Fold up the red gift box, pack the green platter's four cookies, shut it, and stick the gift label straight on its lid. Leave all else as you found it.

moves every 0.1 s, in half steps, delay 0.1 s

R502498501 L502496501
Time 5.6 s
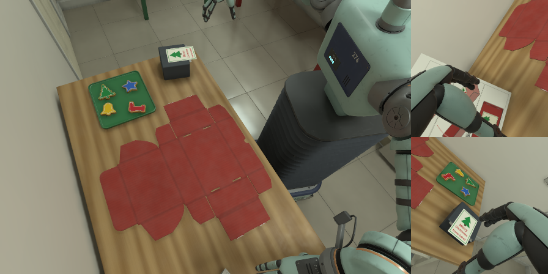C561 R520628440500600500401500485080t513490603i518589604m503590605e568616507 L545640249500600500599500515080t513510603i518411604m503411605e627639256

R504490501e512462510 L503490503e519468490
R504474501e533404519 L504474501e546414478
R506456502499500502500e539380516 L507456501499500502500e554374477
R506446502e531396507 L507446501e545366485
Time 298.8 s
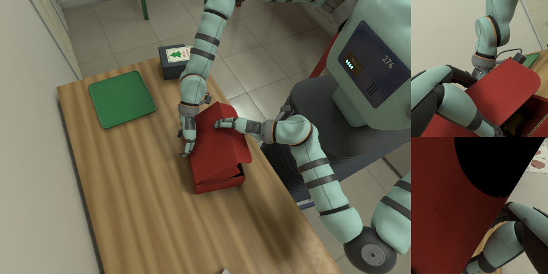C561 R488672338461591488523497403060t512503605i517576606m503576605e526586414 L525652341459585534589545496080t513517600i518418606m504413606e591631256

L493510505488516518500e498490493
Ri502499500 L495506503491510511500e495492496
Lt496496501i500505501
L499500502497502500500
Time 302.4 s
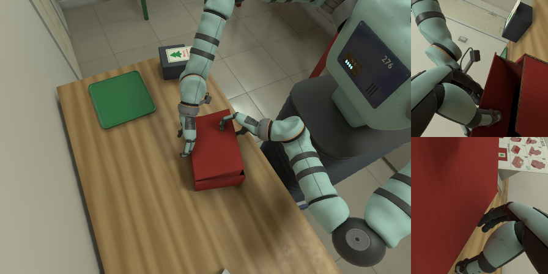C561 R488672338461591488523497403060t512503605i518576606m503576605e526586414 L525661345443582499568546442029t519483606i516438606m504446605e582624260

L507498501511484473500t498502499i500497499m500496500
L507496501513482472500t495506499i501494499m500489500
L509496502515482471500t494512498i502488498m500482499
L509494502514482473500t493513498i502488498m500481499
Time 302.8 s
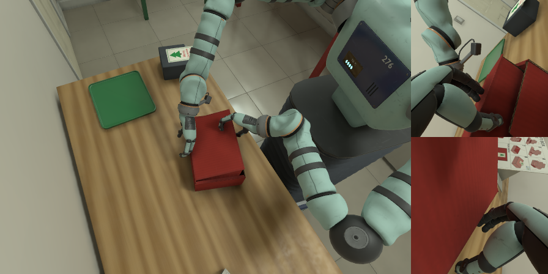C561 R488672338461591488523497403060t512503605i518576606m503576605e526586414 L527661345461592502582536456041t517488605i516432606m503437605e580623261

L509494502512484476500t496509499i502490499m500491500
L509496502508488481500t499501500i501498500m500499500
L510498500507492485500t501497501i500503501m500503501
L508500499501500486500e491480498
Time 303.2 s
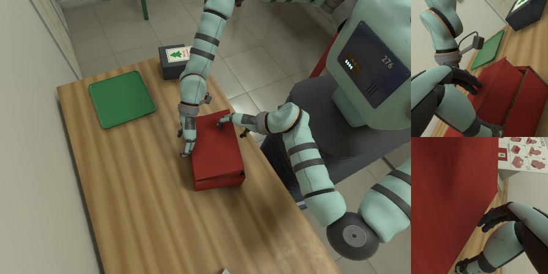C561 R488672338461591488523497403060t512503605i518576606m503576605e526585414 L529661346476597506591524468062t512498604i518422604m503424605e579624263

L507500495492512481500i499504501m500503501
L505500497493512484500i500504500
L504498498i500504500m500503500
L503498500498502499500
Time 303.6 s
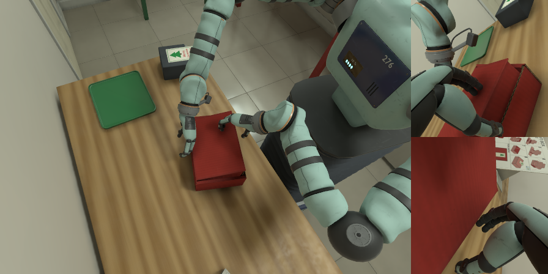C561 R488672338461591488523497403060t512503605i518576606m503576605e526586414 L530662345488599505592513462057t513495605i518426605m503425606e577618262

L503498500
hold
R504496501 L501500498497506495500
R506494499 L501502498494514488500i500502501
